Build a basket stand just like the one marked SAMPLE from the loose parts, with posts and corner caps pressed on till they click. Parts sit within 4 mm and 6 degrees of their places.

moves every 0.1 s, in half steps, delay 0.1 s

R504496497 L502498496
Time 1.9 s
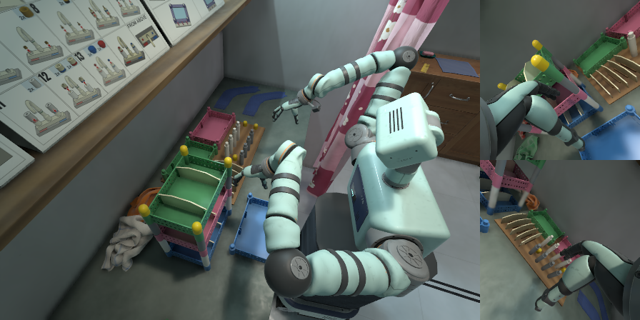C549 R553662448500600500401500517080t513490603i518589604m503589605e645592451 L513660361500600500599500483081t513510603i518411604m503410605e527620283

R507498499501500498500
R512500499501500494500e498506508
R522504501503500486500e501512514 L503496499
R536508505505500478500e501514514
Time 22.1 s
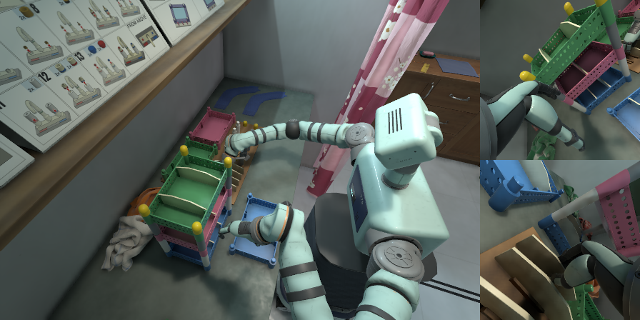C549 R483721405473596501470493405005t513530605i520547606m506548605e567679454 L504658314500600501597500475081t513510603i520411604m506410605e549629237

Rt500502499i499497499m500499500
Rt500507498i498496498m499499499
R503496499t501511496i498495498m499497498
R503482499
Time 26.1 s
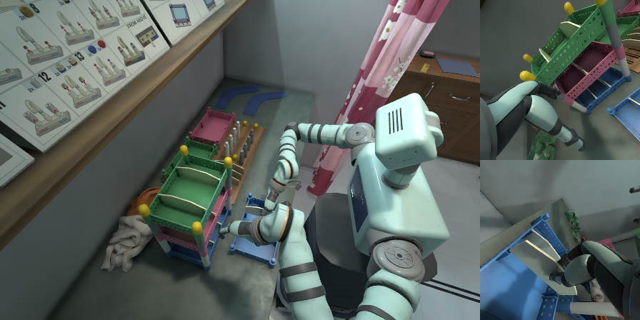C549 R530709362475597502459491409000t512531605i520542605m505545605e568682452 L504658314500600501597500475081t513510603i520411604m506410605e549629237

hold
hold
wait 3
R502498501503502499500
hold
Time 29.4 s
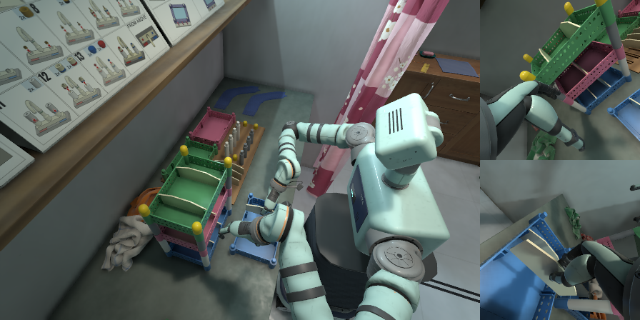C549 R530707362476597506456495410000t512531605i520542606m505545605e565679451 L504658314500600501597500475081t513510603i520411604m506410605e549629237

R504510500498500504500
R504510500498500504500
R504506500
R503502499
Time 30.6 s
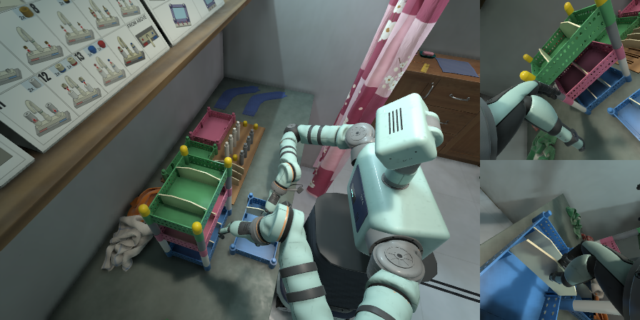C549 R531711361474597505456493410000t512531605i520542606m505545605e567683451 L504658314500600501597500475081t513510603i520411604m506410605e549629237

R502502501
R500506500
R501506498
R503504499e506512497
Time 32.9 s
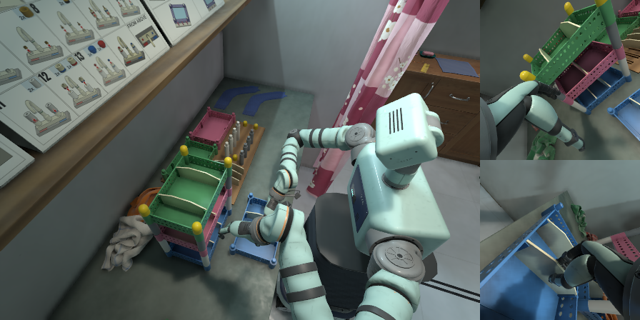C549 R531722362474597505456493410007t512528605i520546606m505549605e572690450 L504658314500600501597500475081t513510603i520411604m506410605e549629237

R502494501i500506499
R502480501i500501499
R502462501
R497438510498502499500
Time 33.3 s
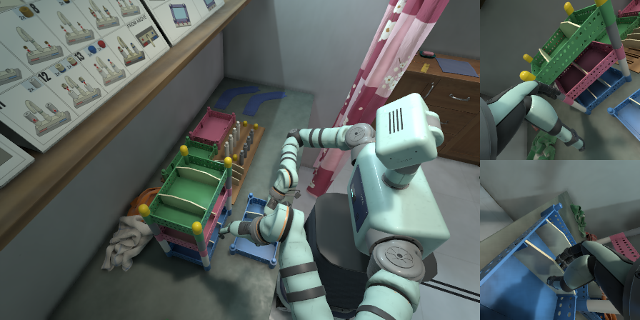C549 R530720362474596505456493410019t513523605i520555605m505555605e572689450 L504658314500600501597500475081t513510603i520411604m506410605e549629237

R489420526499506497500t500498500i500502500m500503500
R476434553497514496500t500492500i500508500m500508500
R462458579496522495500t500491500i500510500m500510500
R457474593495526493500m500507500
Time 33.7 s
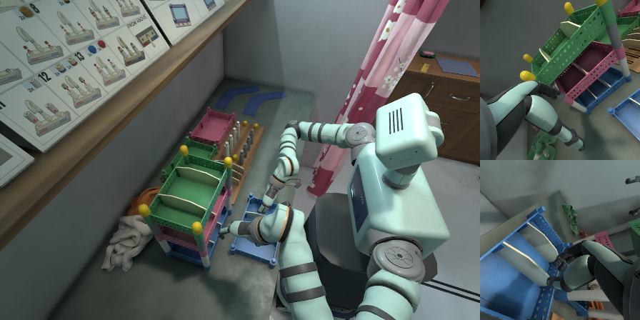C549 R527706368476597505451493413023t513522605i520557605m505557605e569679455 L504658314500600501597500475081t513510603i520411604m506410605e549629237

R456480595495526493500
R454482594497526494500
R454482594497526494500
R454482594497526494500
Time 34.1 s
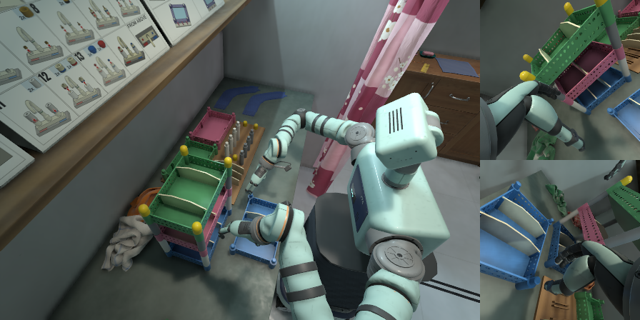C549 R517702388483598505435493425037t513515605i520565605m505564605e577671466 L504658314500600501597500475081t513510603i520411604m506410605e549629237

R454482594497526494500
R456482595497526494500e520482518
R456482595497526494500
R454482594497526494500
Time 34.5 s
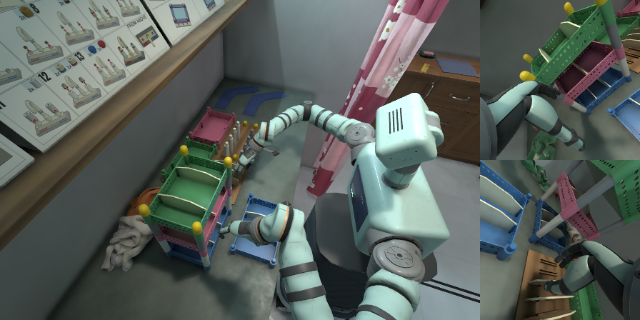C549 R507698410489599505421494439037t513515605i520565605m505564605e583665472 L504658314500600501597500475081t513510603i520411604m506410605e549629237

R454480594496526495500
R455480592496528495500
R457482593497526494500
R459482589497524494500
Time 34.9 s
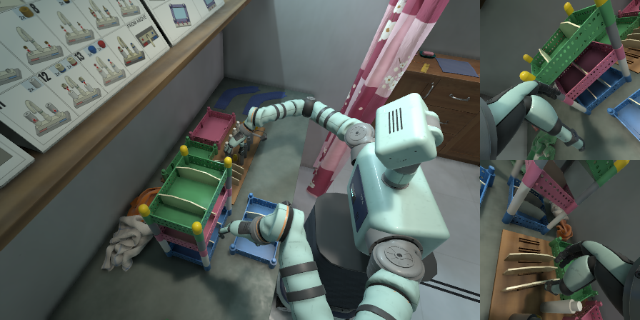C549 R497695430495600502410497457037t513515605i520565605m505564605e584661474 L504658314500600501597500475081t513510603i520411604m506410605e549629237

R462484579498522495500
R472492556499516497500
R486500531500510500500
R496504512
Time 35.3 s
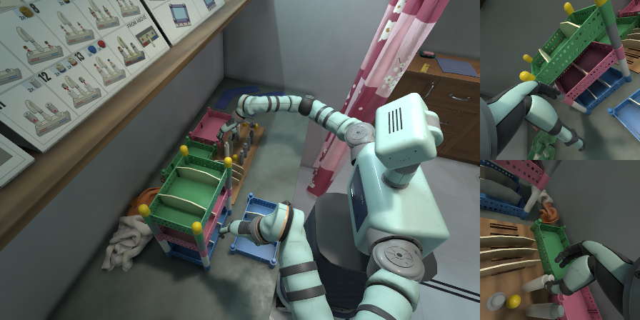C549 R489693448500600500404500471037t513515605i520565605m505564605e581659473 L504658314500600501597500475081t513510603i520411604m506410605e549629237

R501504503502502501500
R503502499
hold
R501498498500500500500
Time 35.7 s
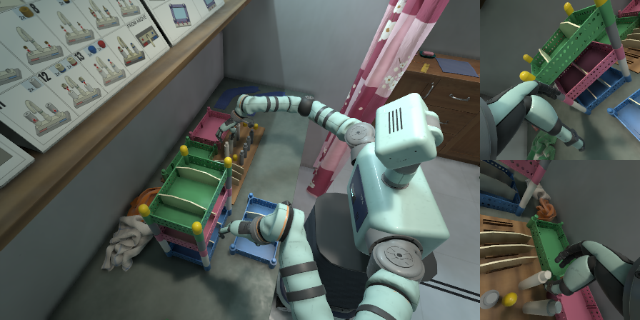C549 R488694449500600500404500474037t513515605i520565605m505564605e581659472 L504658314500600501597500475081t513510603i520411604m506410605e549629237

R501496498
R504498497
R505512496
R505528496
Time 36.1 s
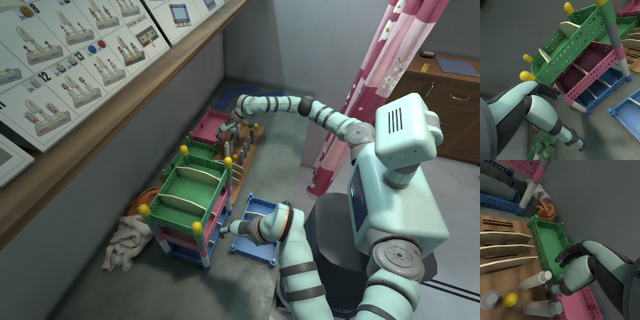C549 R488694449500600500404500474037t513515605i520565605m505564605e581659472 L504658314500600501597500475081t513510603i520411604m506410605e549629237

R504546497
R503558499t500505500i500498500m500497500
R501548498t500507500i500496500m500495500
R503532499i500496500
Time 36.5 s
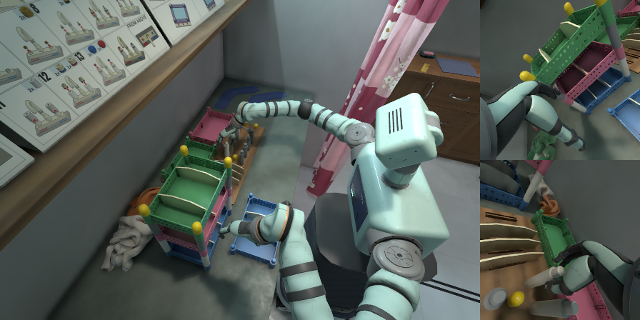C549 R488704449500600500404500474036t513515605i520565605m505564605e582664472 L504658314500600501597500475081t513510603i520411604m506410605e549629237

R503514499t500506500i500496500m500495500
Rt500505500i500496500m500495500
Rt500505500i500496500m500495500
Rt500505500i500496500m500495500
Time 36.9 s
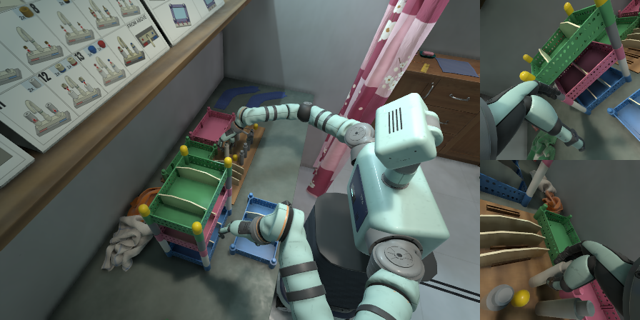C549 R488709449500600500404500474023t513523605i520560605m505558605e582667471 L504658314500600501597500475081t513510603i520411604m506410605e549629237

Rt500500499i500496501m501500500
Ri500496500
R503494499t500500499i500495500m500501499
R503482499t500504499i500498499m499497499
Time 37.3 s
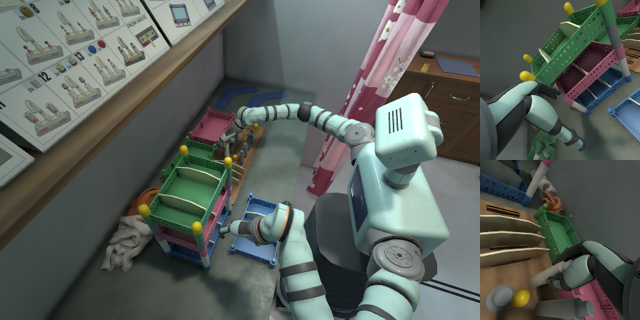C549 R488709449500600500404500474020t513523605i520555606m506557606e582667471 L504658314500600501597500475081t513510603i520411604m506410605e549629237

R504464497t501510498i499497499m499495499
R509436491t501513497i499496499m500494499
R518418480t501510498i499496499m500496499
R533424456t501510497m500495498
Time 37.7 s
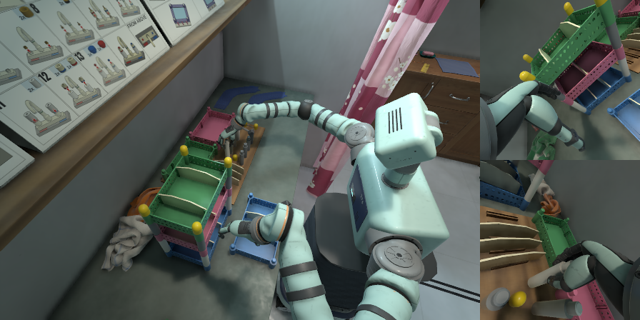C549 R489701448500600500404500474018t513525604i520555605m505555605e582663472 L504658314500600501597500475081t513510603i520411604m506410605e549629237

R548442435501498498500t501511497i499494498m500494498
R560464426t501512496
R563478420498498499500t501514496i499493498m500493497
R564484419
